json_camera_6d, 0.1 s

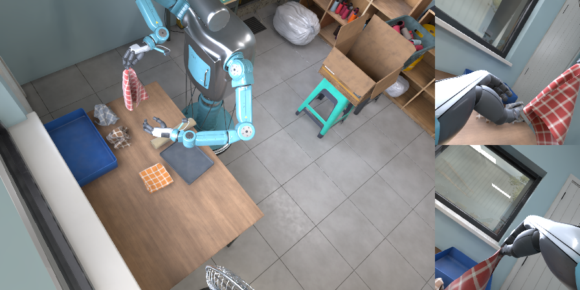R -413 -363 1430, -54 80 28, -46 0 -89, 0, tips 13 42 125, 17 51 125, 3 50 125. L -336 -124 1542, -61 -63 49, 78 -36 52, 33, tips 15 -23 124, 21 -70 125, 4 -71 125. Base. Camera 1505, 13 -48 -87
{"right": {"position": [-0.413, -0.363, 1.430], "rotation": [0.709, 0.604, -0.363, -0.457, 0.001, -0.890], "gripper": 0.000, "thumb": [0.013, 0.042, 0.125], "index": [0.017, 0.051, 0.125], "middle": [0.003, 0.050, 0.125]}, "left": {"position": [-0.336, -0.124, 1.542], "rotation": [0.151, -0.694, -0.704, 0.777, -0.357, 0.518], "gripper": 0.033, "thumb": [0.015, -0.023, 0.124], "index": [0.021, -0.070, 0.125], "middle": [0.004, -0.071, 0.125]}, "base": [0.000, 0.000, 0.000]}

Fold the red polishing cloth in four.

{"right": {"position": [-0.414, -0.363, 1.430], "rotation": [0.709, 0.604, -0.363, -0.457, 0.001, -0.890], "gripper": 0.000, "thumb": [0.018, 0.066, 0.116], "index": [0.019, 0.037, 0.119], "middle": [0.004, 0.043, 0.122]}, "left": {"position": [-0.336, -0.123, 1.542], "rotation": [0.150, -0.695, -0.703, 0.777, -0.357, 0.518], "gripper": 0.033, "thumb": [0.015, -0.023, 0.124], "index": [0.021, -0.071, 0.126], "middle": [0.004, -0.071, 0.125]}, "base": [0.000, 0.000, 0.000]}
